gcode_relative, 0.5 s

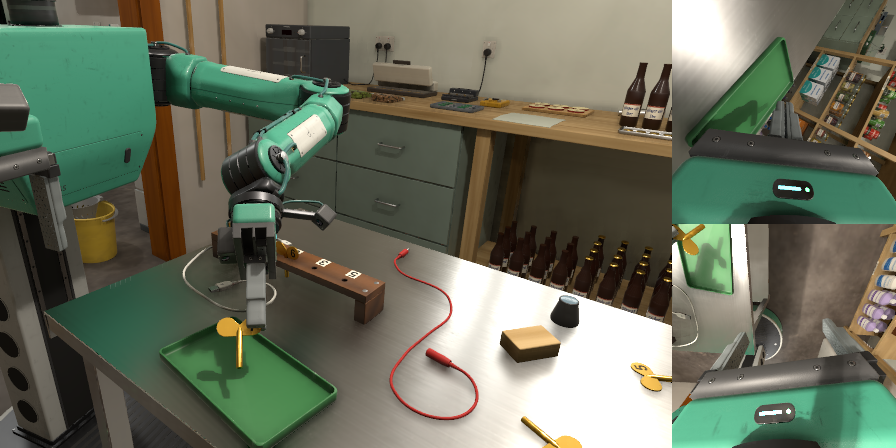R 460 -393 182, 0 0 -100, 0 -100 0, 110. L 619 -230 72, 41 -70 -58, 29 -50 81, 1. Camera 870 -616 382, -35 85 -39, 92 39 3

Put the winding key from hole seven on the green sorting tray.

T2 G91 G1 X-0.4 Y0.0 Z-14.8 A-0.4 B0.0 C0.3 S0.0
